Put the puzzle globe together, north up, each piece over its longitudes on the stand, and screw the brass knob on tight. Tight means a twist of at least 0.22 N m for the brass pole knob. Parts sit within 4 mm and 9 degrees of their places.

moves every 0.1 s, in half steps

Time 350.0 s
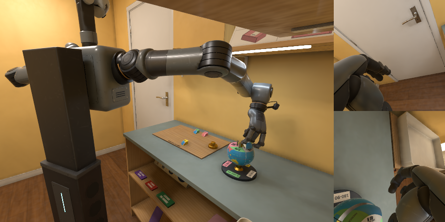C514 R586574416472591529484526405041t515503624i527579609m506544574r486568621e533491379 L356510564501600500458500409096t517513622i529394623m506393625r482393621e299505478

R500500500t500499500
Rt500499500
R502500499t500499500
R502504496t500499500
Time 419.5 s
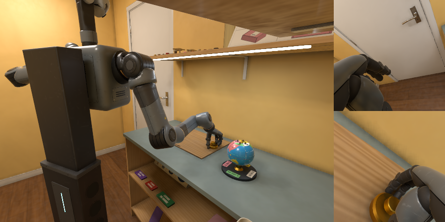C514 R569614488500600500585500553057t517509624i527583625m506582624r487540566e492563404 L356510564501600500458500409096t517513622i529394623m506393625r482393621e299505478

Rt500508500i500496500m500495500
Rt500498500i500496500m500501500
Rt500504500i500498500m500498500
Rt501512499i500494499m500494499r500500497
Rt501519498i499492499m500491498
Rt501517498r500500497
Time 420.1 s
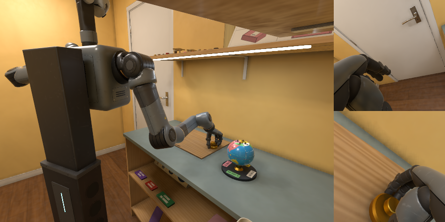C514 R569614488500600500585500553051t517512624i527580625m506579624r487540564e492563404 L356510564501600500458500409096t517513622i529394623m506393625r482393621e299505478

Rt501519497i499490499m500489498r500500497
Ri499489499r500500497
Rr500500497
R500498500r500500497
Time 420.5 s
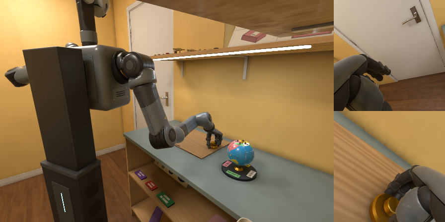C514 R569614488500600500585500553050t516512624i526579625m506578625r487540560e492563404 L356510564501600500458500409096t517513622i529394623m506393625r482393621e299505478

R499494498t501517498i499491499m500491498
R500484500r500501498
R502470499t502516498i499492499
R501458494m500492498r500501499
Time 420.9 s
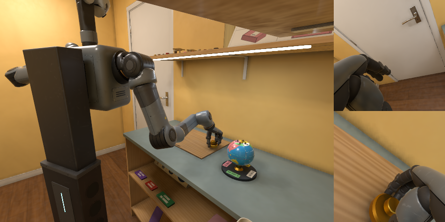C514 R569611488500600500585500552050t516512624i526579625m506578625r487541558e493563404 L356510564501600500458500409096t517513622i529394623m506393625r482393621e299505478

R503440483500496500500
R507424468500494500500t501516498r500501499
R511412449500492500500e522480451
R516402435500490500500
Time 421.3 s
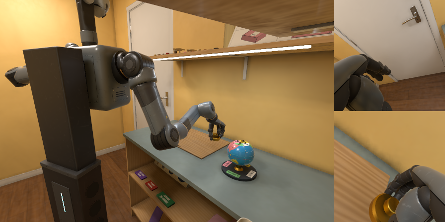C514 R571595481501600500583499556050t517512624i526579625m506578624r487542557e496560397 L356510564501600500458500409096t517513622i529394623m506393625r482393621e299505478

R519398426499488503500
R520400420499486503500
R522418412500484500500
R524438401500482500500
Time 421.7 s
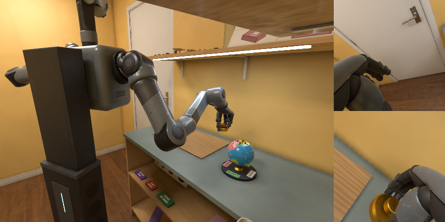C514 R575574463500600500577500564050t517512624i526579625m506578624r487542557e499553384 L356510564501600500458500409096t517513622i529394623m506393625r482393621e299505478

R528460389498482501500
R530480382500482500500
R528492389500482500500
R525496405500484500500
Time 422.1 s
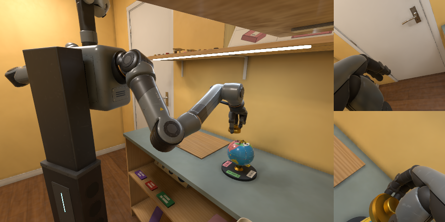C514 R581569439500600500567500574050t517512624i526579625m506578624r487542557e496546371 L356510564501600500458500409096t517513622i529394623m506393625r482393621e299505478

R518498434500488500500
R509500460498494501500
R504500481
hold
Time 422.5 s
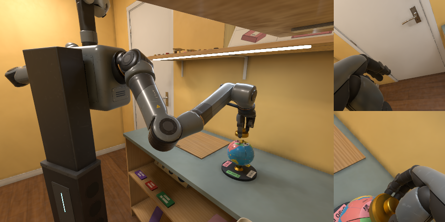C514 R584569428500600500562500578050t517512624i526579625m506578624r487542557e495544367 L356510564501600500458500409096t517513622i529394623m506393625r482393621e299505478

hold
hold
R501506502
R504514502
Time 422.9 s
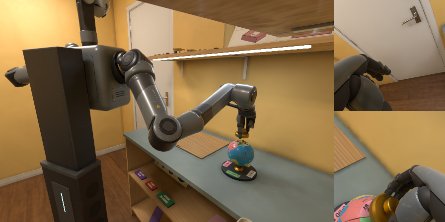C514 R584570428500600500562500578050t517512624i526579625m506578624r487542557e495544367 L356510564501600500458500409096t517513622i529394623m506393625r482393621e299505478

R504522502
R503528501
R500526500
R500518500
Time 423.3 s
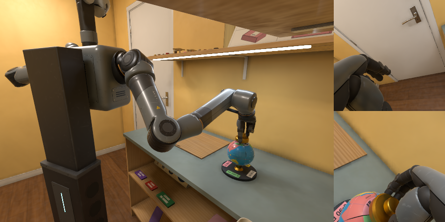C514 R585576429500600500562500578050t517512624i526579625m506578624r487542557e494545368 L356510564501600500458500409096t517513622i529394623m506393625r482393621e299505478

R500512500
R500506500
R500502500
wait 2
R500500500
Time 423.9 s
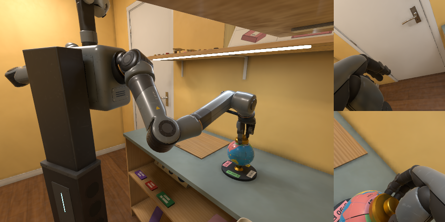C514 R585577429500600500562500578050t517512624i526579625m506578624r487542557e494546368 L356510564501600500458500409096t517513622i529394623m506393625r482393621e299505478

hold
R500502500500508500500
R500500500500522500500
R500502500500532500500
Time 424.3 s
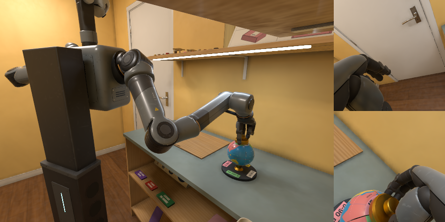C514 R585577429500600500571500571050t517511624i526579625m506578624r487542557e492547369 L356510564501600500458500409096t517513622i529394623m506393625r482393621e299505478

R500502500500536500500
R500502500500538500500
R500504500500536500500
R500502500500536500500
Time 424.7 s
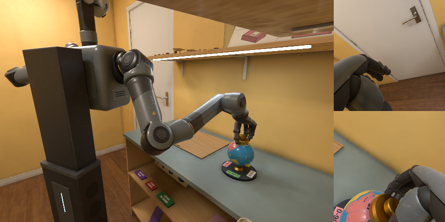C514 R585578428500600500587500548050t516512623i526578625m506578624r487542557e489551373 L356510564501600500458500409096t517513622i529394623m506393625r482393621e299505478

R500502500500536500500
R500502500498536501500
R500502500498536501500
R500502500500528500500
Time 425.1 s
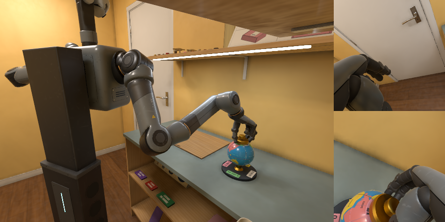C514 R585578428500600500597500523050t516512623i526578625m506578624r487542557e487555378 L356510564501600500458500409096t517513622i529394623m506393625r482393621e299505478

hold
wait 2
R500504500t501509500i500496500m500496500
Rt499500500i500499500m500499500
Rt500499500i500501500m500501500
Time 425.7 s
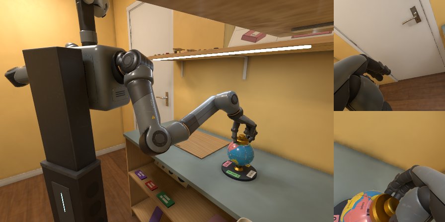C514 R585578428500600500598499521052t516510624i526579625m506579625r487542557e486556379 L356510564501600500458500409096t517513622i529394623m506393625r482393621e299505478

Rt500499500i500502500m500502500
Rt500498500i500502500m500502500
Rt500497500i500503500m500503500
Rt501492500i501509500m500509500r500499504
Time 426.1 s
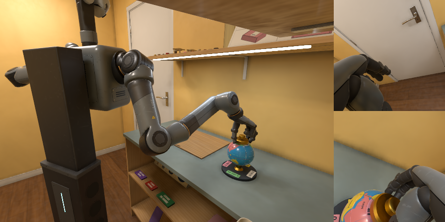C514 R585578428500600500598500521058t516508624i527582625m506582625r487542557e486556379 L356510564501600500458500409096t517513622i529394623m506393625r482393621e299505478

Rt501492500i501510500m500511500r500499505
Rt501495500r500499505
Rr500499505
Rr500499505
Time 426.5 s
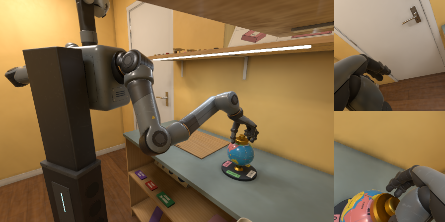C514 R585578428500600500598500521074t517501624i528591625m506592625r487540564e486556379 L356510564501600500458500409096t517513622i529394623m506393625r482393621e299505478

hold
hold
Rr500500501
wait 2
R515492497
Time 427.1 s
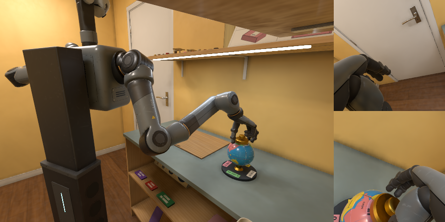C514 R585578428500600500598500521074t517501624i528591625m506592625r487540567e486556379 L356510564501600500458500409096t517513622i529394623m506393625r482393621e299505478

R526488499
R526492523500496500500
R521498548500492500500
R526498552499490498500t501507501
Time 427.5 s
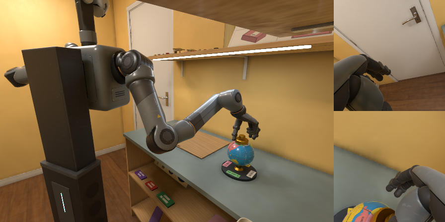C514 R589576434500600500597500525082t518493623i528591625m506592624r487540567e493555382 L355510564501600500458500409096t517513622i529394623m506393625r482393621e299505478

R539500539499490498500t501511501
R548502520500490500500t498513501
R549502500500488500500t496512501
R542502480500488500500t494509500
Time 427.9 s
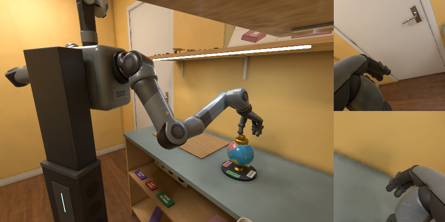C514 R599576439500600500595500532070t521505624i528591625m506592624r487540567e501553386 L356511565501600499459500409096t517513622i529394623m506393625r482393621e298505477

R531502464500488500500t493505500 L502498496
R514504457501488497500t494500500
R499502457501488497500t496496500
R484500463500488500500t497493500 L497500499
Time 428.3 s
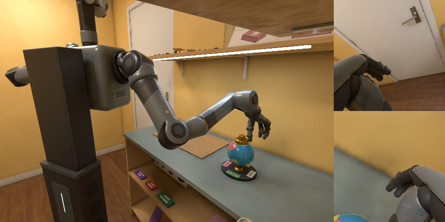C514 R601576430500600500592500540064t514511624i528591625m506592624r487540567e502551382 L357510564501600500458500409096t517513622i529394623m506393625r482393621e299505478

R471500472500488500500t499491500
R457500483500488500500t501489499
R450502498501490502500t503489499
R452502518501490502500t505490499 L496500501
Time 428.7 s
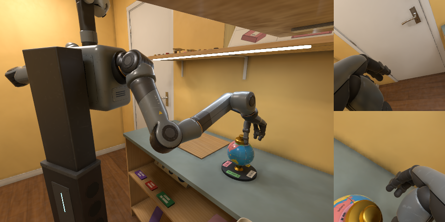C514 R593577427500600500588500547075t511500623i528591625m506592624r487540567e495551376 L356510564501600500458500409096t517513622i529394623m506393625r482393621e299505478

R458500534500490500500t507494500
R471500546500490500500t508499501 L498502504
R486502553501490502500t508503501
R506504551501488502500t506506501
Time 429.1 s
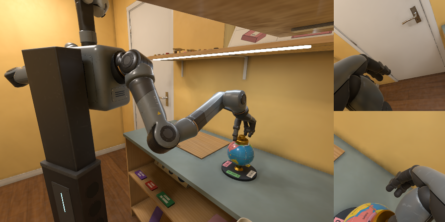C514 R587576436500600500584500555082t519493623i528591625m506592624r487540567e494552377 L355510564501600500458500409096t517513622i529394623m506393625r482393621e299505478

R522504546500488500500t503509501
R535504529500490500500t500510501 L507500500
R542504515500490500500t497509501
R544504497502490499500t496508501
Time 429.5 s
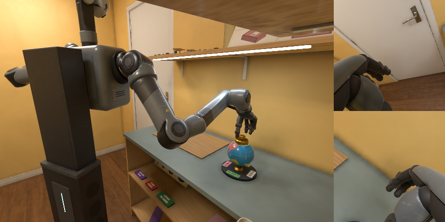C514 R594576443499600500579501561073t524502624i528591625m506592624r487540567e502550381 L355511564501600500459500409096t517513622i529394623m506393625r482393621e298505477

R541504479502488499500 L504496499
R530506462499488498500t493502500
R515506455499488498500t492498500
R497506453500488500500t492494499
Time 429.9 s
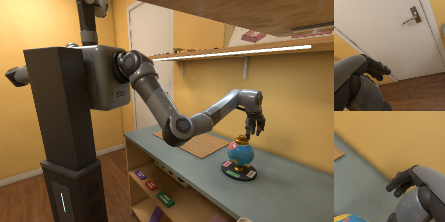C514 R600576436500600500574500568063t517512624i528591625m506592624r487540567e506547380 L356510564501600500459500409096t517513622i529394623m506393625r482393621e299505478

R479506459500488500500t494490499
R464504469502488499500t498488499 L496500498
R455502485502490499500t501489499
R451502502500490500500t504491499
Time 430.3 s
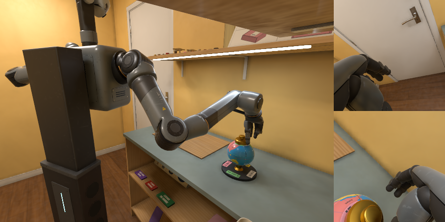C514 R593577430501600500568500573075t510500623i528591625m506592624r487540567e500547374 L356510564501600500458500409096t517513622i529394623m506393625r482393621e299505478

R452502518501490502500t506495500 L496502501
R461502534501490502500t507499501
R470502545500490500500t507502501
R491502550t506506501
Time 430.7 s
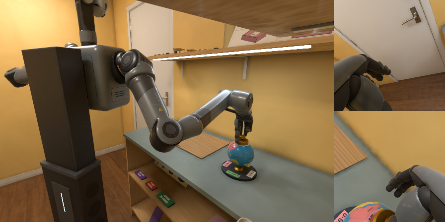C514 R585576436501600500562500578082t517493622i528591625m506592624r487540567e496548372 L355510564501600500458500409096t517513622i529394623m506393625r482393621e299505478

R510504549t504508501
R527506540t501510501
R540506526t498509501
R546506507t496509501 L507498500
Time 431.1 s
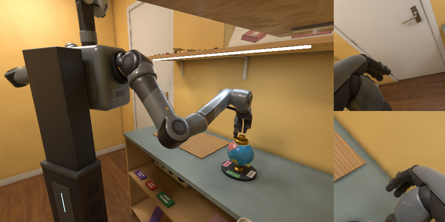C514 R590576445500600500562500578074t525501624i528591625m506592624r487540567e503548378 L355511564501600500459500409096t517513622i529394623m506393625r482393621e298505477

R548506489
R541506472t493503500
R530506460t492499500 L503498498
R516502453500500500500t493495499
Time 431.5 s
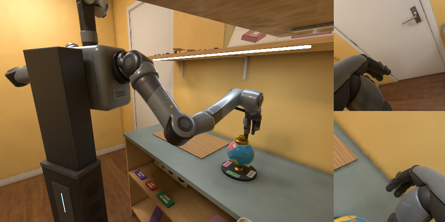C514 R598577439500600500562500578063t517512624i528591625m506592624r487540567e507546379 L356510564501600500459500409096t517513622i529394623m506393625r482393621e298505478

R499502452t494491499
R480502458t497488499
R466500468t500488499
R455500485t503489499 L494500499
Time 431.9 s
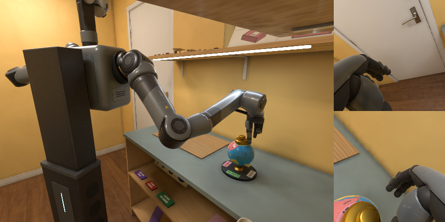C514 R594577431500600500562500578073t510502623i528591625m506592624r487540567e503545374 L357510564501600500458500409096t517513622i529394623m506393625r482393621e299505478

R452500501t505493500
R456500518500500500500t507497500
R464502532t507500501 L498502501
R478504542t506503501
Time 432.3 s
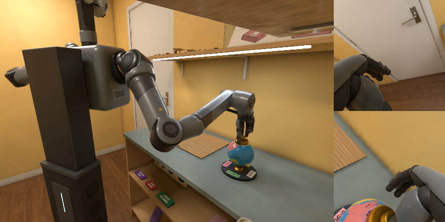C514 R585577434500600500562500578082t516493622i528591625m506592624r487540567e496547372 L356510564501600500458500409096t517513622i529394623m506393625r482393621e299505478

R494504548t505506501 L501500502
R512504545t503508501
R529504538t500510501
R540504523t497509501 L506500501
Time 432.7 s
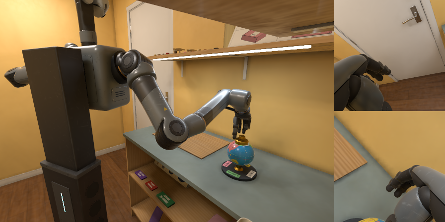C514 R588576444500600500562501578077t524498623i528591625m506592624r487540567e501548377 L355510564501600500459500409096t517513622i529394623m506393625r482393621e299505478

R549504508t495509501 L507498500
R548506489
R543506470t492502500
R531504457t493499500 L503498498
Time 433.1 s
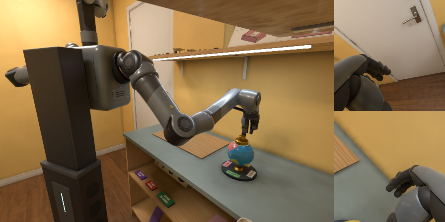C514 R597577442500600500562500578065t519510624i528591625m506592624r487540567e507546380 L356510564501600500459500409096t517513622i529394623m506393625r482393621e298505478

R516502450t493495499
R496502449t494491499
R480502453t497488499
R463500467t500488499
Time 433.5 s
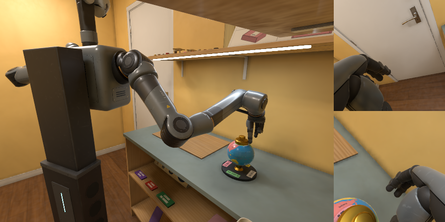C514 R596577431500600500562500578071t512504623i528591625m506592624r487540567e504545375 L357510564501600500458500409096t517513622i529394623m506393625r482393621e299505478

R455500485t502491499 L496500498
R453500503t504495500
R456500521t504498500 L497502502
R466500535t504501501
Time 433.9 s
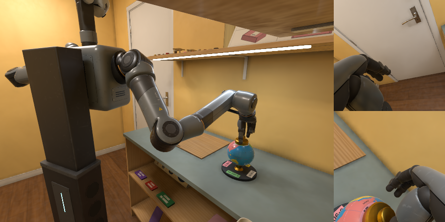C514 R586577433500600500562500578080t514495623i528591625m506592624r487540567e496547372 L356510564501600500458500409096t517513622i529394623m506393625r482393621e299505478

R479502544t504503501 L500500500
R498502550t504505501
R511504548t503508501
R508502543t501509501
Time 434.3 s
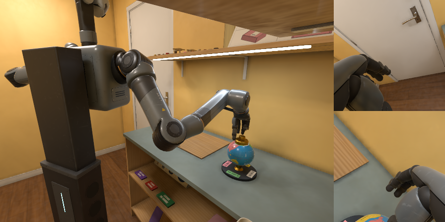C514 R585577443500600500562500578078t519497623i528591625m506592624r487540567e499548375 L355510564501600500458500409096t517513622i529394623m506393625r482393621e299505478

R498504528t500509501 L504500502
R480502485t499504500
R471498440t498500500
R492496418
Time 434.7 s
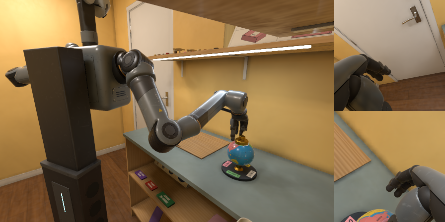C514 R582577437500600500562500578072t518503624i528591625m506592624r487540567e495549373 L356510564501600500458500409096t517513622i529394623m506393625r482393621e299505478

R520498420 L499498498
R523500455 L503500501
R511502488
hold
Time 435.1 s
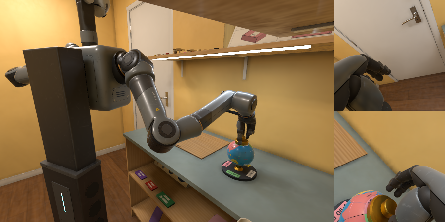C514 R585577429500600500562500578073t517502624i528591625m506592624r487540567e493546369 L356510564501600500458500409096t517513622i529394623m506393625r482393621e299505478

hold
hold
hold
R500502500
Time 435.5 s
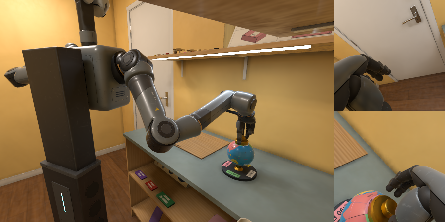C514 R585577428500600500562500578073t517502624i528591625m506592624r487540567e493546369 L356510564501600500458500409096t517513622i529394623m506393625r482393621e299505478

R499506498
R496506498
R495504496
hold
